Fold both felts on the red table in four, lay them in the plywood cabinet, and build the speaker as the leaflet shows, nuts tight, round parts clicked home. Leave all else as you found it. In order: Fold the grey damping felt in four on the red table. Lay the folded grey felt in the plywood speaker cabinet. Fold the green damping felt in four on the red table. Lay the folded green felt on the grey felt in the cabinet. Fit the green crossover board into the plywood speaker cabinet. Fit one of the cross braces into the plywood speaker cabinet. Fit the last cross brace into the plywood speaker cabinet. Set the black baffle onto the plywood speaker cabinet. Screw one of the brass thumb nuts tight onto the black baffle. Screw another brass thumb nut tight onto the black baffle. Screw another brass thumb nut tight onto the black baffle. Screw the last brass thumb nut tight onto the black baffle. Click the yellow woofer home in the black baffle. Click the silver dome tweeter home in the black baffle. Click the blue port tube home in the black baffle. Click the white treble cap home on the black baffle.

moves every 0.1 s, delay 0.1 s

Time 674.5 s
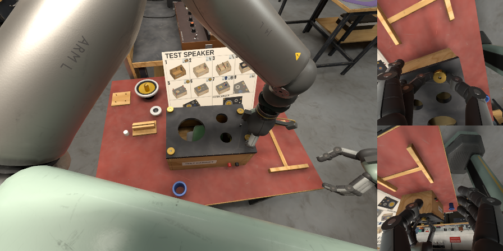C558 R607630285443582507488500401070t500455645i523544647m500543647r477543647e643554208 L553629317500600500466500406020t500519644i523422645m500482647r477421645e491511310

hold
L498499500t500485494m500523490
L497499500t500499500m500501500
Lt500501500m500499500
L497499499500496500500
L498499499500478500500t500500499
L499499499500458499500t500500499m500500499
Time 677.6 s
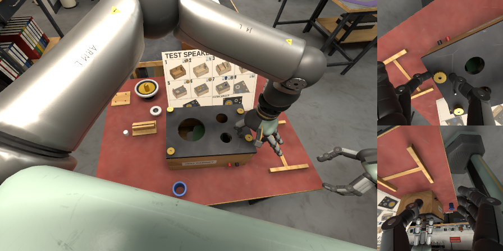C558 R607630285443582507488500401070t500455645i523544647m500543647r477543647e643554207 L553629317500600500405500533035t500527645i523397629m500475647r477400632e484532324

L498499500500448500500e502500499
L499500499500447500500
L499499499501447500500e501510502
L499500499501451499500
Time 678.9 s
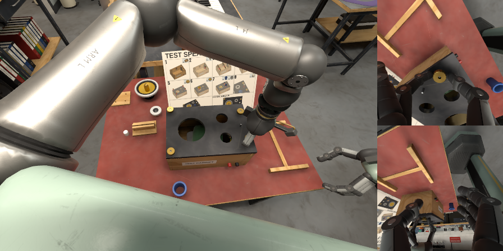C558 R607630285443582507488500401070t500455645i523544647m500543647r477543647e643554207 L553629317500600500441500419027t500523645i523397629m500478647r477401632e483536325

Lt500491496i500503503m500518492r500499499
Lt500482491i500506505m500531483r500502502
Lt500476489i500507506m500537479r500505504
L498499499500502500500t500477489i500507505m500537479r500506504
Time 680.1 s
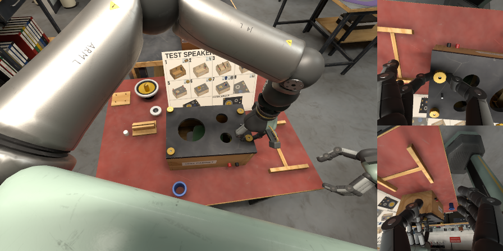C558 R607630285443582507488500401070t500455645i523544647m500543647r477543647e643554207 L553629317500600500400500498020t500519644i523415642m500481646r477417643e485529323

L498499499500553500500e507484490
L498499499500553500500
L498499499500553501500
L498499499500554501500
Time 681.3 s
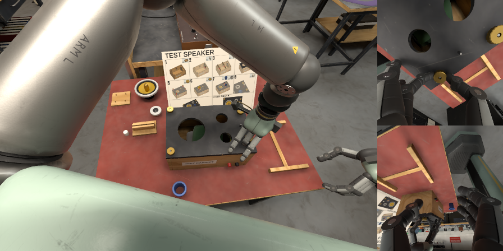C558 R607630285443582507488500401070t500455645i523544647m500543647r477543647e643554207 L553629317500600500573500569020t500520644i523418644m500482646r477419644e488517316

L498499499500553500500e502501499
L498499499500553500500e502503500
L498499499500553500500e502501499
L498499499500553500500e502500499
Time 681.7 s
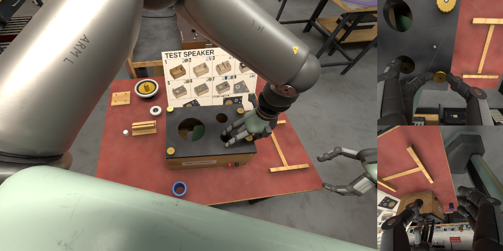C558 R607630285443582507488500401070t500455645i523544647m500543647r477543647e643554207 L553629317500600500600500496020t500520644i523418644m500482646r477419644e488517316

L498499499500553500500e502500499
L498499500500553500500e502501499
L499499500500553500500e502502500
L499499500500553500500e502502500
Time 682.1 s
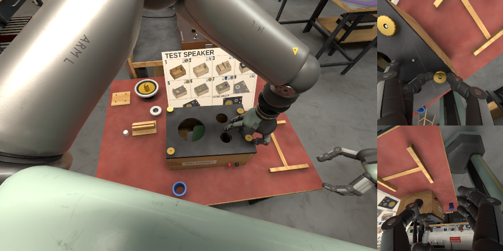C558 R607630285443582507488500401070t500455645i523544647m500543647r477543647e643554207 L553629317500600500567500426020t500520644i523418644m500482646r477419644e488517316

L499499499500553500500e503500498
L499499499500552500500
L499499500500542500500
L499498500500530500500
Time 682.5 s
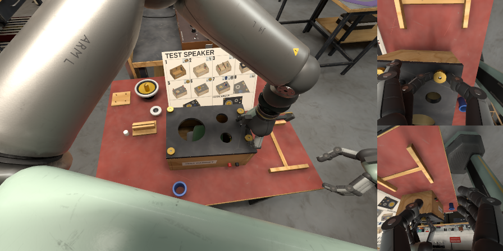C558 R607630285443582507488500401070t500455645i523544647m500543647r477543647e643554207 L553629317500600500494500400020t500520644i523418644m500482646r477419644e489516315

L499499500500516500500
hold
Lt500474487i500501500m500539478
hold
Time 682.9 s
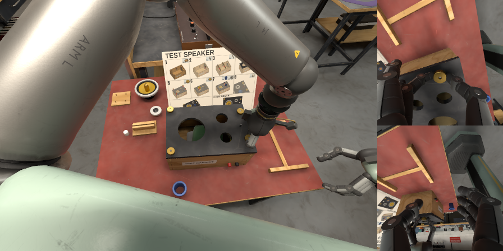C558 R607630285443582507488500401070t500455645i523544647m500543647r477543647e643554207 L553629317500600500466500406020t500520644i523418644m500482646r477419644e490514313

Lt500480491m500531485
L498498499t500493498i500499500m500511497
L497498499t500501500m500500501
Lm500500499
L497499499500496500500m500500499
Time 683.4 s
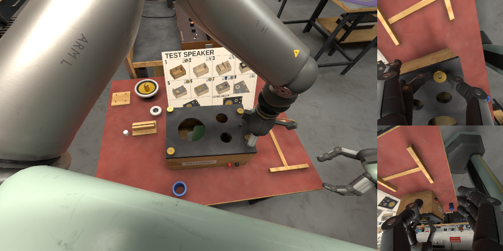C558 R607630285443582507488500401070t500455645i523544647m500543647r477543647e643554207 L553629317500600500466500406024t500522644i523418644m500480647r477419644e489513313

L498500499500478500500t500500499m500500499
L499500499500458500500t500502500m500498500
L499499499500449499500t500503500m500498500
L499499499500447499500t500504500m500498500
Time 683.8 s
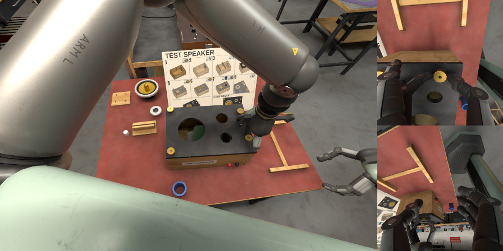C558 R607630285443582507488500401070t500455645i523544647m500543647r477543647e643554207 L553629317500600500508500400027t500523644i523418644m500478646r477419644e488516315

L499499499501447500500
L499499499501447500500t500501500i500494497r500494497
L499499499500448500500i500489493m500499500r500488493
L499499499500447500500t500501501m500499500r500489493
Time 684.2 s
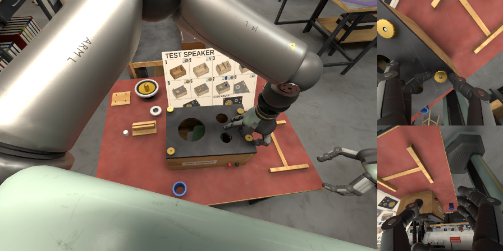C558 R607630285443582507488500401070t500455645i523544647m500543647r477543647e643554207 L553629317500600500577500436031t500526644i523414642m500477646r477416643e486523320

L499499499501447500500i500489491m500498500r500492494
L499500499501447500500i500488490r500493495
L499500499500447499500r500491493
L499499499500447499500r500492493e500507502
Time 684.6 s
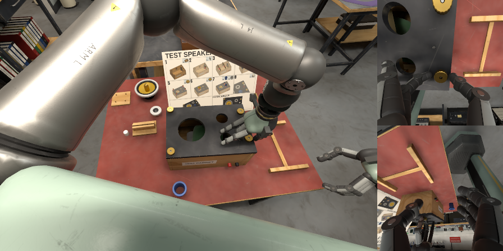C558 R607630285443582507488500401070t500455645i523544647m500543647r477543647e643554207 L553629317500600500599500511034t500527645i523405636m500475646r477404635e485530323

L499499499501447500500e502501499
L499499499501447500500i500494495r500497497e504498497
L499499498500447500500r500498498e502501499
L498499499500447500500i500494495e502500499
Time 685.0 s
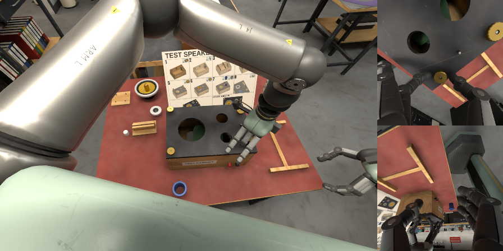C558 R607630285443582507488500401070t500455645i523544647m500543647r477543647e643554207 L553629317500600500562500579034t500527645i523401633m500475646r477401632e484532324

L498499500500447500500i500497497e502503500
L499499499500447499500i500499499e502500499
L499499499501447499500i500499499r500497498e502500499
L498499499501447500500i500498498e502500499
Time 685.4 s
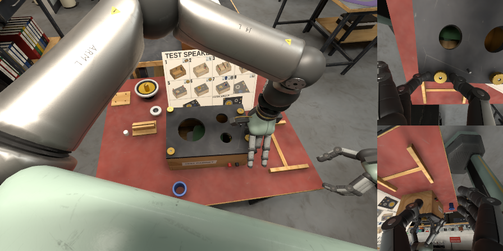C558 R607630285443582507488500401070t500455645i523544647m500543647r477543647e643554207 L553629317500600500486500599034t500527645i523399631m500475646r477402633e484532324

L499499499500447500500r500496496e501502500
L499499499500446500500e502501499
L499500499500447499500e501502500
L498500499500448499500e501502500
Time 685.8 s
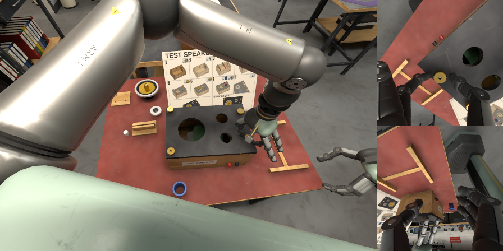C558 R607630285443582507488500401070t500455645i523544647m500543647r477543647e643554207 L553629317500600500419500559034t500527645i523399631m500475646r477398630e484532324

L498499499500447500500i500497497e501499499
L498499500500447500500e502500499
L499499499501447500500e502500499
L499499499501447500500e502501499
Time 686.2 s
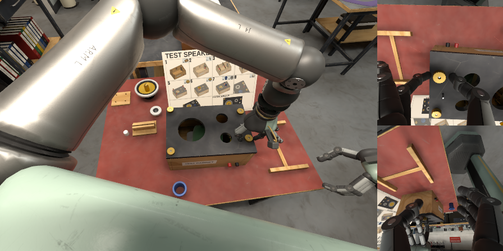C558 R607630285443582507488500401070t500455645i523544647m500543647r477543647e643554207 L553629317500600500402500483034t500527645i523399631m500475646r477398629e484532324

L499499499500448499500
L499499499500451499500
L498499499500469500500
L499499499500489500500
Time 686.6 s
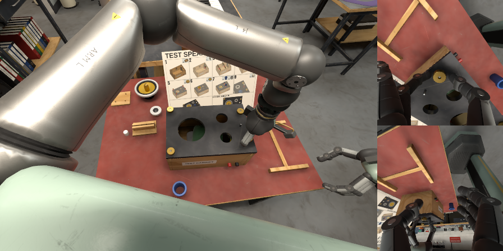C558 R607630285443582507488500401070t500455645i523544647m500543647r477543647e643554207 L553629317500600500438500421034t500527645i523399631m500475646r477398629e483535325

L499499499
hold
Lt500498500i500498498m500501500
Lt500495500m500505500
Lt500492500m500508500
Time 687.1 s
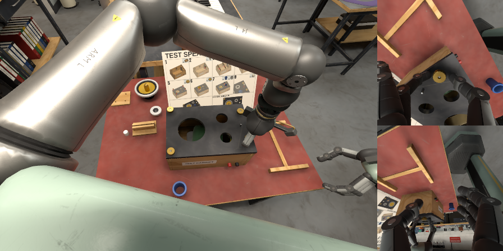C558 R607630285443582507488500401070t500455645i523544647m500543647r477543647e643554207 L553629317500600500442500419034t500526645i523399631m500475646r477398629e483536326

Lt500490500m500510500
Lt500495500m500499500
Lt500495498i500498498m500508497r500500501
Lt500485493i500501500m500525489r500504503
